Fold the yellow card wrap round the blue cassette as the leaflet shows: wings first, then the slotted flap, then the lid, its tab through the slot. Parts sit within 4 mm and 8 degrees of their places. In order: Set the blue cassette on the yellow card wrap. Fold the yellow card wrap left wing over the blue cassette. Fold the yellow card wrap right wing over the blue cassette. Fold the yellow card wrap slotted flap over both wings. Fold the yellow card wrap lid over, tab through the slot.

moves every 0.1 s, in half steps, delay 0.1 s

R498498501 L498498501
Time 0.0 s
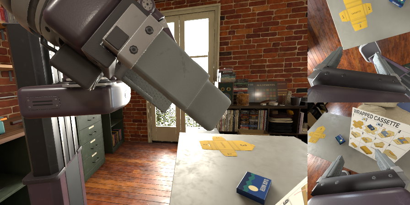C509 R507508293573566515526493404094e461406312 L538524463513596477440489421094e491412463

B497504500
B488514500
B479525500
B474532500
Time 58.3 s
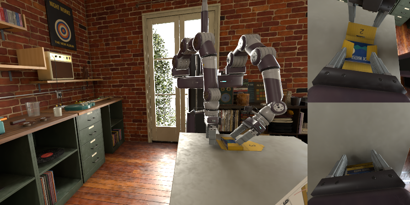C509 R568581438498600500517500599079e566456457 L596580432427567511515500599072e640478455

R526494497
R526500497
R519514497
R507526499
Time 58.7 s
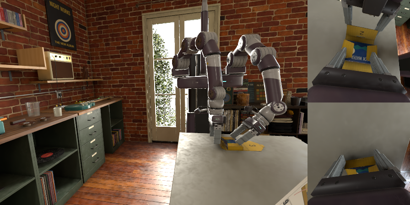C509 R573580437498600500516500599087e569457458 L596580432427567511515500599072e640478455

R498528501
R496522501
R497516500
R499510498
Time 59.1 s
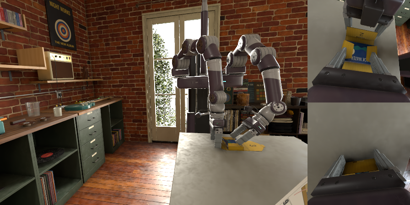C509 R573586437498600501517500599087e569462457 L596580432427567511515500599072e640478455

R499504498
hold
hold
R503502497499500498500
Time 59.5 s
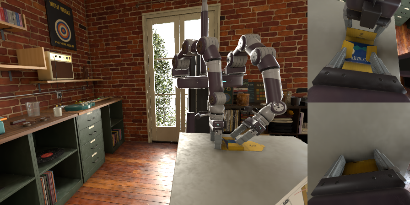C509 R573586437498600501517499599087e569462457 L596580432427567511515500599072e640478455

R510500497497500497500
R510498497
R506494498
R506490498
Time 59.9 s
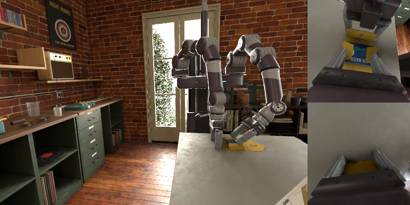C509 R574586437500600500516500599087e569462457 L596580432427567511515500599072e640478455

R506490498
R506490498
R507490499
R512490498
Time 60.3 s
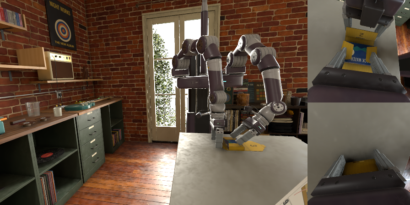C509 R575584437500600500516500599087e570460458 L596580432427567511515500599072e640478455

R513490497
R517494496
R520496496
R516492497
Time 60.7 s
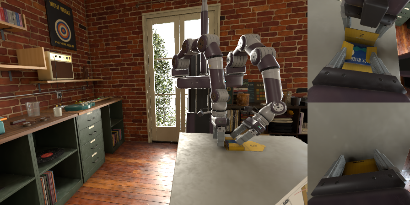C509 R577583436500600500516500599087e572459458 L596580432427567511515500599072e640478455

R510486499
R510482499
R513482500
R517486499
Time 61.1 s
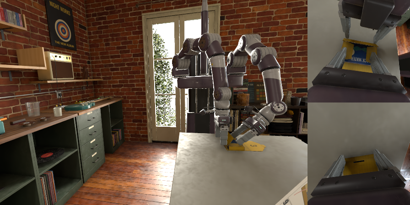C509 R580580435499600500516500599087e573457459 L596580432427567511515500599072e640478455

R517494499
R510502499
R503506500
R498508501
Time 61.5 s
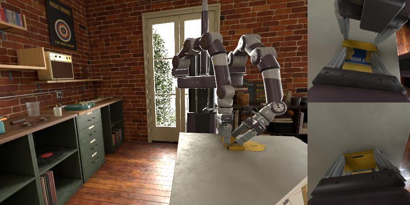C509 R583579435499600500516500599087e574457460 L596580432427567511515500599072e640478455

R498510501
R498510501
hold
hold
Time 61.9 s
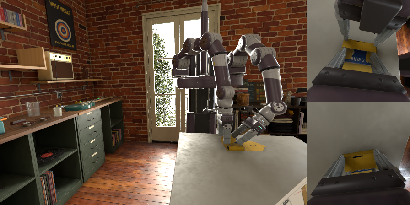C509 R583579435500600500516500599087e574457459 L596580432427568511515500599072e640478455

R499506498 L507504502
R500504497 L514500498
R500506497 L514500498
R499506498
